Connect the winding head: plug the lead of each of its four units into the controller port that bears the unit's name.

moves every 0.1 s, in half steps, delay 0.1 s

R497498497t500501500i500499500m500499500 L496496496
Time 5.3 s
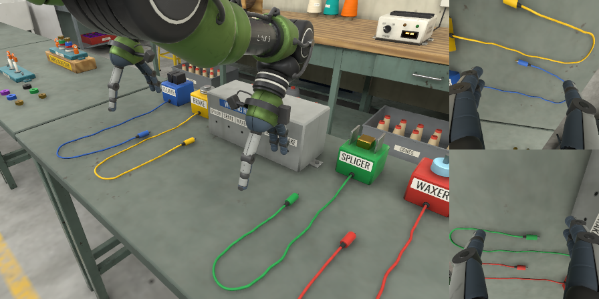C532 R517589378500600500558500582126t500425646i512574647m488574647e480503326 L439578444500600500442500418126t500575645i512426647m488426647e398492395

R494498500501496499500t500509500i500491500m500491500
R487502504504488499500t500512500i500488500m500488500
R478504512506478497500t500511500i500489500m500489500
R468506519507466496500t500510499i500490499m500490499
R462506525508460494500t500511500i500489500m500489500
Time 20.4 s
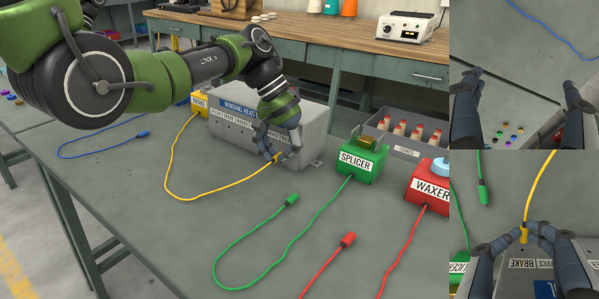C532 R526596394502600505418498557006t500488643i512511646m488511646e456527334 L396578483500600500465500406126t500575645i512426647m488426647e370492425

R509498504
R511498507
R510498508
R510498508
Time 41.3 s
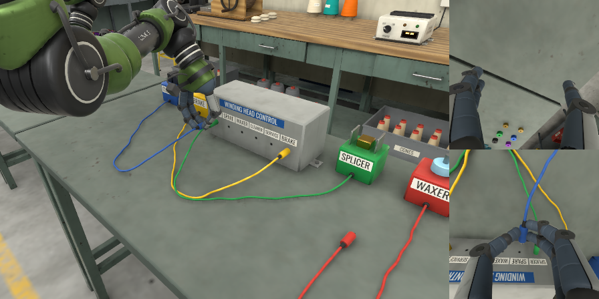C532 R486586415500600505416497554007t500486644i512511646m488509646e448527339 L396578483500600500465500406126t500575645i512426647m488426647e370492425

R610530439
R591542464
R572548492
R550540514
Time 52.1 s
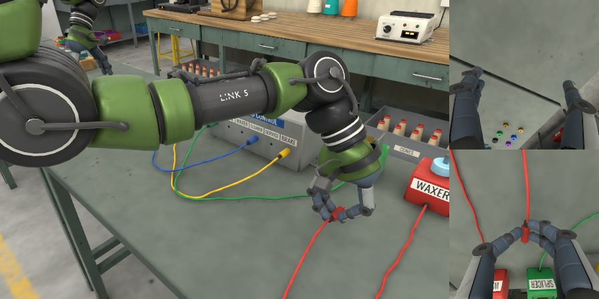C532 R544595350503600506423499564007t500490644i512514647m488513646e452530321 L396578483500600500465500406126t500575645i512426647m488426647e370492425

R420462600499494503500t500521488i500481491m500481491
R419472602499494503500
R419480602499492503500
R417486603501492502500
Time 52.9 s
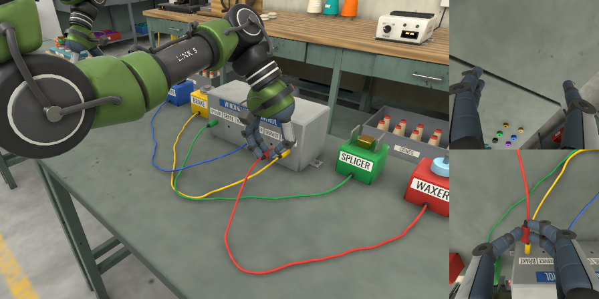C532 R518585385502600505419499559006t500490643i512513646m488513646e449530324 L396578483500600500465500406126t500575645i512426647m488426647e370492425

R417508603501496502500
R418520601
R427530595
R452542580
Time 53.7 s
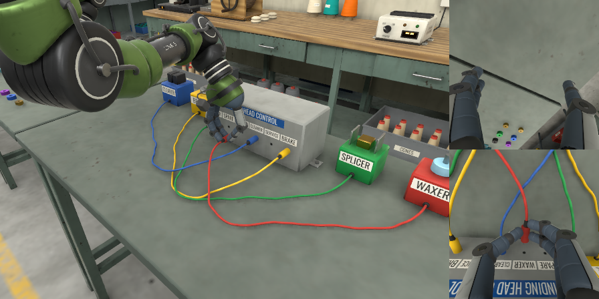C532 R499594414501600505418498557006t500490643i512513646m488513646e452526342 L396578483500600500465500406126t500575645i512426647m488426647e370492425

Rt500519491i500483493m500483493
Rt500514494i500487495m500487495
hold
hold
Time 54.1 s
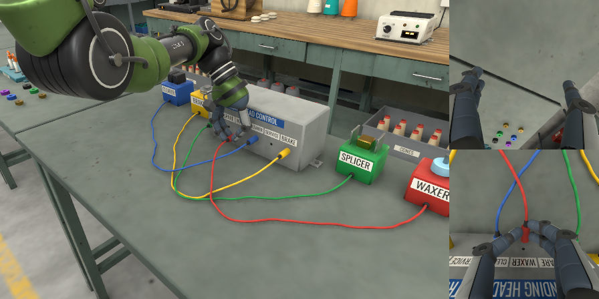C532 R502596417501600505418498557006t500490644i512513646m488513646e454525345 L396578483500600500465500406126t500575645i512426647m488426647e370492425

Rt500515493
hold
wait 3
R505498501
R510496505498502501500
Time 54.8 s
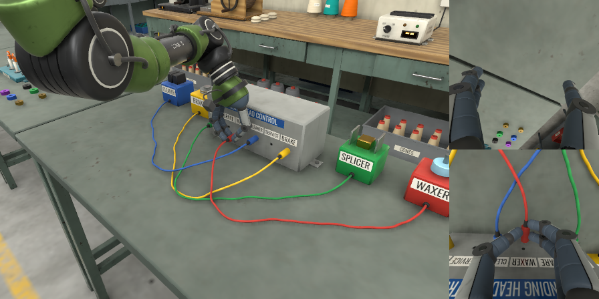C532 R502596417501600505418498557007t500490644i512514647m488513646e454525345 L396578483500600500465500406126t500575645i512426647m488426647e370492425

R515496510
R513498511
R513498513
R515498517
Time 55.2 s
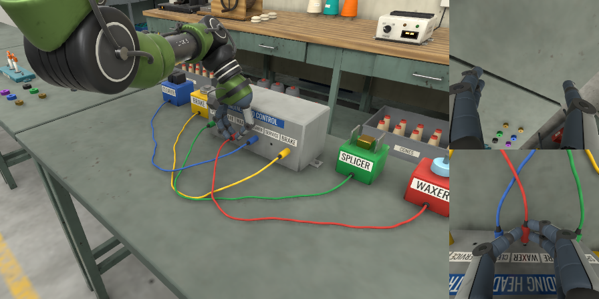C532 R504596419500600504418498557007t500490644i512514647m488513646e456524348 L396578483500600500465500406126t500575645i512426647m488426647e370492425

R520496521
R524496525t500517491i500484493m500485493
R523496523t500519490i500482492m500483492
Rt500521488i500480491m500481491
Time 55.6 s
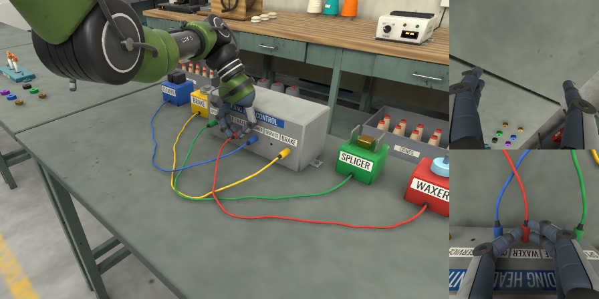C532 R506595421500600503418498557007t500490644i512514647m488514646e458522351 L396578482500600500465500406126t500575645i512426647m488426647e370492425

R509496507t500521489
R502496499
R497496495
R495496491
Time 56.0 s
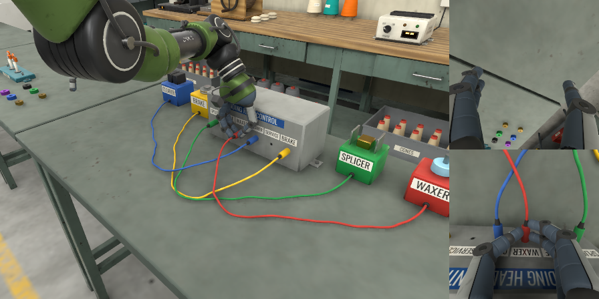C532 R506596421500600504418498557006t500491643i512514647m488514646e458522352 L396578482500600500465500406126t500575645i512426647m488426647e370491425

hold
hold
Rt500515493i500485494m500485494
Rt500516492i500484493
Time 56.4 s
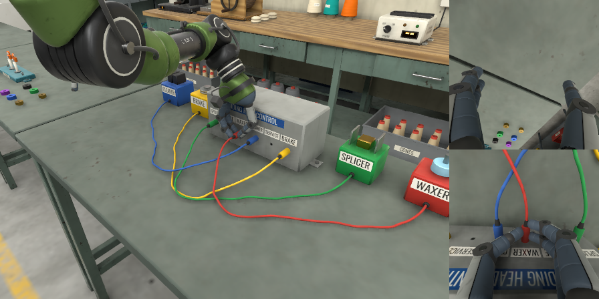C532 R506595421500600504418498557006t500491643i512514647m488514646e457523350 L396579483500600500465500406126t500575645i512426647m488426647e370492425

Rt500518490i500482492m500483492
R497498495t500521489i500481491m500481492
Rt500518490i500483492m500483492
Rt500506496i500493496m500493496
Rt500492501i500504499m500504499
Rt500487502i500508500m500508500
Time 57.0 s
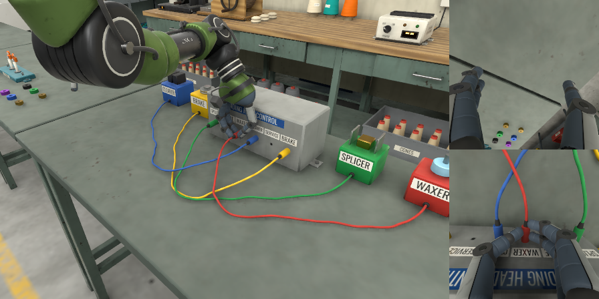C532 R506595421501600505418498557006t500490643i512514646m488514646e457523350 L396578483500600500465500406126t500575645i512426647m488426647e369492425

Rt500486503i500509501m500509501
Rt500491502
Rt500497501i500503501m500503501
hold
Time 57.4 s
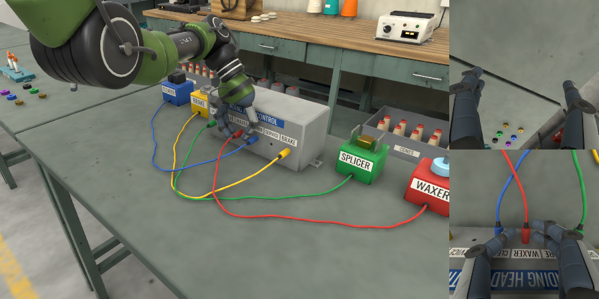C532 R505595420500600504418498557028t500477646i512522647m488522646e457523350 L396578483500600500465500406126t500575645i512426647m488426647e370492425

Rm500499500
Ri500499500m500499500
hold
hold
hold
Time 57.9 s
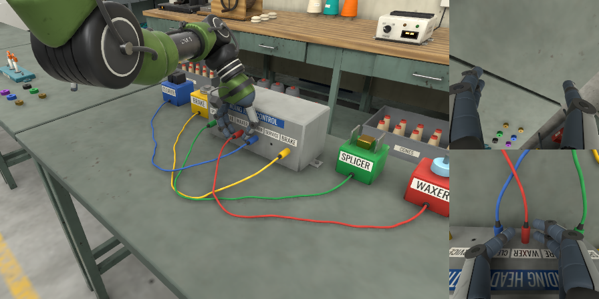C532 R506595421500600504418498557028t500477646i512522647m488522647e457523350 L396578483500600500465500406126t500575645i512426647m488426647e370492425

R495478496t500497500i500503500m500503500
R492454491t500489500i500511500m500511500
R477428477
R460416456
R441422437
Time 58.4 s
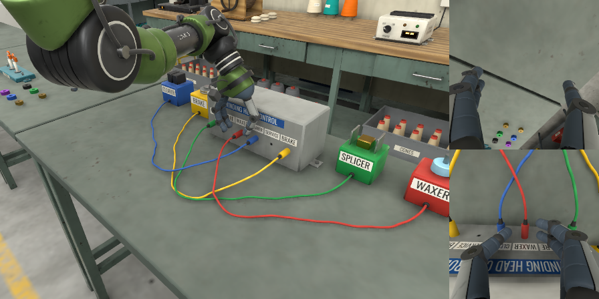C532 R504590419501600504418498557044t500469646i512529647m488529647e456524347 L396578483500600500465500406126t500575645i512426647m488426647e370492425

R432436426
R438456432
R451472446
R469486467
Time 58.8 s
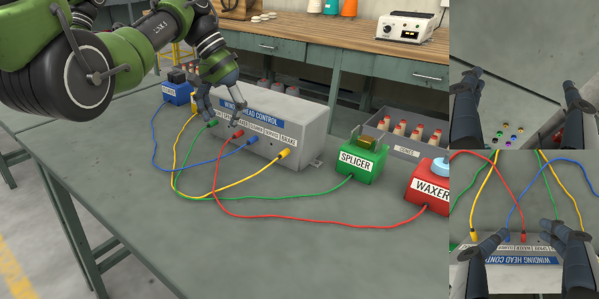C532 R495578409501600505418498557050t500466646i512533647m488533647e449528335 L396578483500600500465500406126t500575645i512426647m488426647e370492425

hold
hold
hold
hold
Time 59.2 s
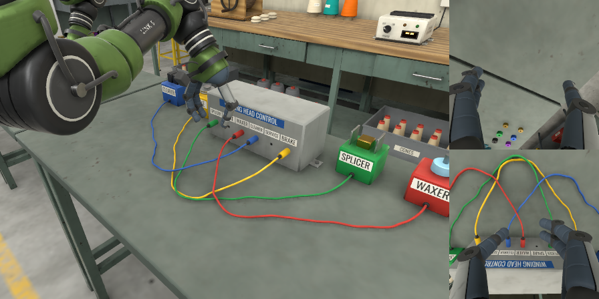C532 R491576405501600505418498557050t500466646i512533647m488533647e448529331 L396578483500600500465500406126t500575645i512426647m488426647e370492425

hold
hold
hold
hold
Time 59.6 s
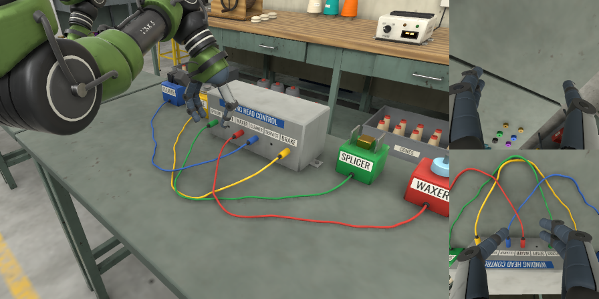C532 R491576405500600504418498557050t500466646i512533647m488533647e448529331 L396578483500600500465500406126t500575645i512426647m488426647e370492425

hold
hold
hold
hold
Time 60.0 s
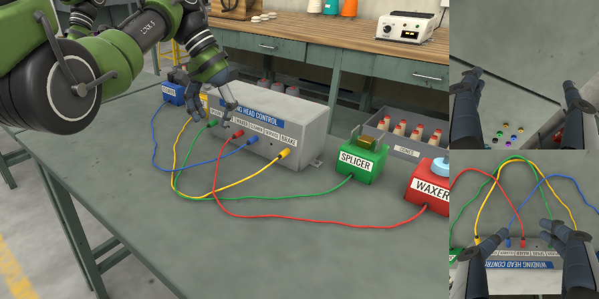C532 R491577405500600504418498557050t500466646i512533647m488533647e448529331 L396578483500600500465500406126t500575645i512426647m488426647e370492425

hold
hold
hold
hold
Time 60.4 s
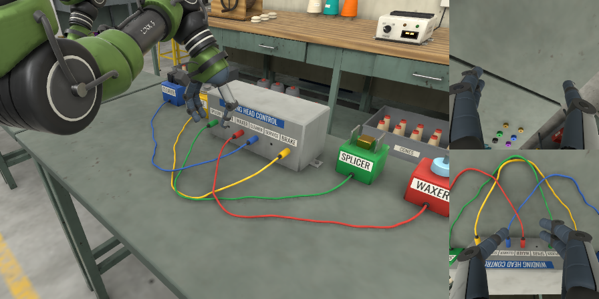C532 R491576405500600504418498557050t500466646i512533647m488533647e448529331 L396578483500600500465500406126t500575645i512426647m488426647e370492425

done
